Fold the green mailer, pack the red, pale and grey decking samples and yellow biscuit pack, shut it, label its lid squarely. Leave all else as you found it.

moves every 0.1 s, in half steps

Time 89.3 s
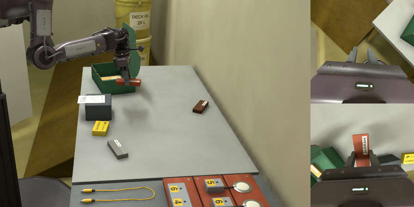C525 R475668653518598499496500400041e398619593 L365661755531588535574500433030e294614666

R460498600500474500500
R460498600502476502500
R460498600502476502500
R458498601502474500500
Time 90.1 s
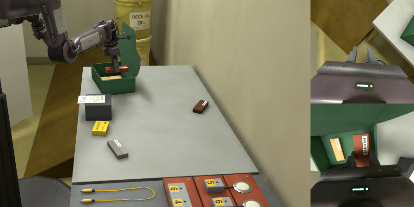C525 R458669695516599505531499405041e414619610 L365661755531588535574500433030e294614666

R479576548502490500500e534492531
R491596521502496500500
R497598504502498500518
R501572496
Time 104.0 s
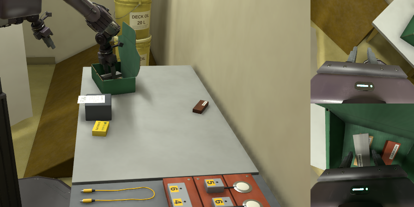C525 R448689723513599511563500423059e445595643 L365661755531588535574500433030e293614666

hold
hold
hold
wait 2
R498454498e516486498
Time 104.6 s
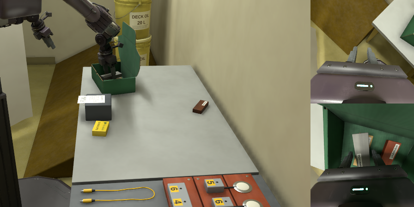C525 R448689723513599511563500422059e445595643 L365661755531588535574500433030e293614666

R499412492500498500514e532480488
R502404470500494500500e539484469
R502422440500488500500e542492447
R503452416500484500500
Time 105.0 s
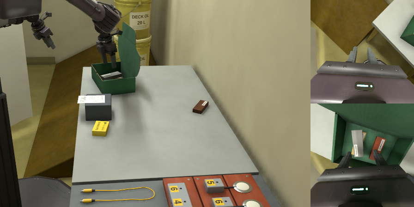C525 R448670714513598512568500427072e454592635 L365661755531588535574500433030e294614666

R504480400498482500500
R502494393498482500500
R503498391500482500500
R502500393500482500500
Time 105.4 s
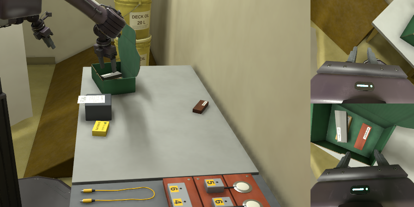C525 R449669691511598514577500437073e461591613 L365661755531588535574500433030e294614666

R502500393500482500500
R502498395500482500500
R502498395500482500500
R502500395498482502500
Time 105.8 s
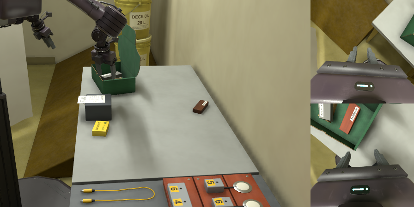C525 R449669668509598515585500448073e464584590 L365661755531588535574500433030e294614666

R502500395498482502500
R502500395500482500500
R500500395500482500500
R500500395500482500500
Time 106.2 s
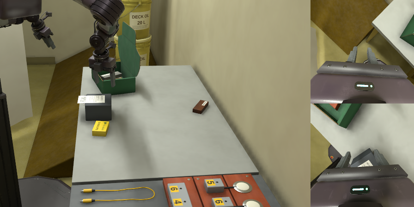C525 R450669645507599516592500460073e463569570 L366661755531588535574500433030e294614666

R502498397500482500500
R502498397500482500500
R502500397500482500500
R502500395500482500500
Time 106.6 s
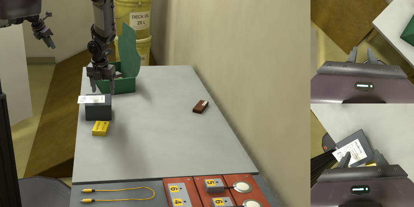C525 R451669622504599516596500473073e459548559 L366661755531588535574500433030e294614666

R500498395500482500500
R500498397502482500500
R502504399502482498500e485450494
R501524407500482498500
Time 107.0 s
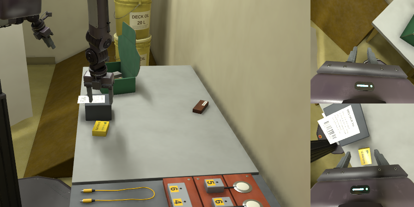C525 R451670599502598517599500487073e456533556 L366661755531588535574500433030e294614666

R501550421500484500500
R499576449500490500500
R499586478
R497556494498500500500
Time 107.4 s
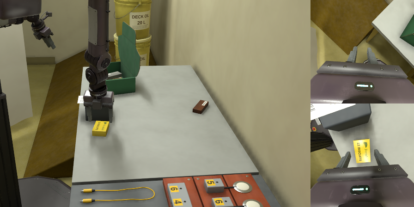C525 R452686590501598518600500493073e457543557 L366661755531588535574501433030e294614666

R496518499
hold
hold
hold
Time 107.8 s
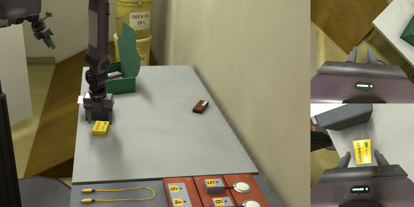C525 R451687590501599517600500493073e458546557 L365661755531588535574500433030e294614666

hold
R498502498
R498506498
R498508498
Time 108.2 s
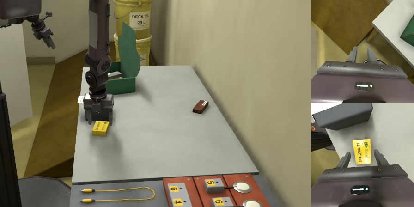C525 R452688590501599517600500493073e458547557 L366661755531588535574500433030e294614666

R500508498
R498510498
R498510500
R498510500
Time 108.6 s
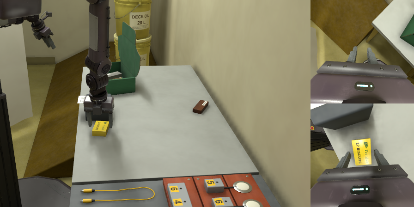C525 R452691590501599517600500493073e458549557 L366661755531588535574500433030e294614666

R500510498
R498510498500500500497
R498508500500500500496
R498508500
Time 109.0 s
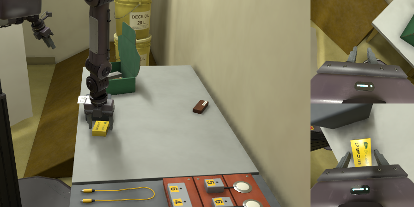C525 R452693589501599517600500493073e458551558 L366661755531588535574500433030e294614666

R498510500
R498510500
R498506500500500500497
R498502500
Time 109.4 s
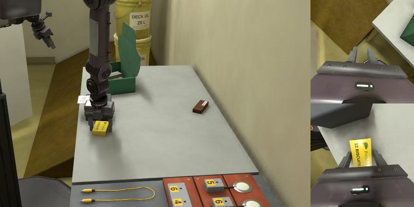C525 R452695589501599517600500493066e458553558 L366661755531588535574500433030e294614666

R498500500500500498497
hold
R498498500500500500497
R498498500
